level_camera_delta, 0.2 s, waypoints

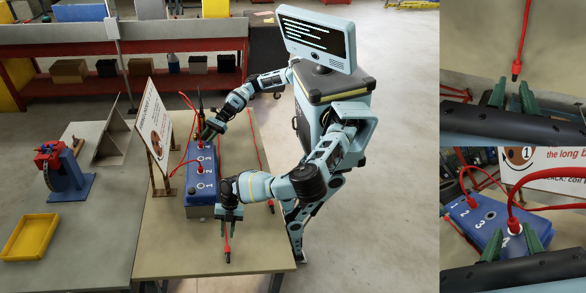R -88 899 1142, -61 42 -68, -75 -1 67, 37. L 15 993 645, -8 90 -42, 100 7 -4, 25. Base. Camera 1083, -1 64 77, 100 1 0

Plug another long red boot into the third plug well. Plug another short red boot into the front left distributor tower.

R530460540519494487500 L500499500500500500501 B499500500
